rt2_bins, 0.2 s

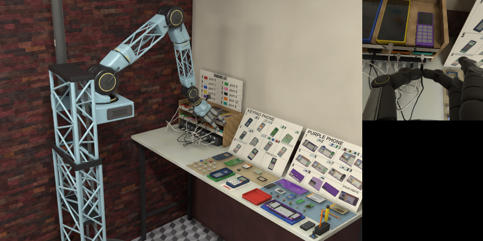R 790 19 178, 60 0 -80, 4 -100 3, 0, tips 0 -14 158, 30 95 176, 0 9 161, -30 94 176. Camera -784 -1840 1063, 55 76 -34, 81 -58 1

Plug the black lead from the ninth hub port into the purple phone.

0 139 125 126 127 127 127 255 128 128 128 128 128 128 128 128 128 128 128 128
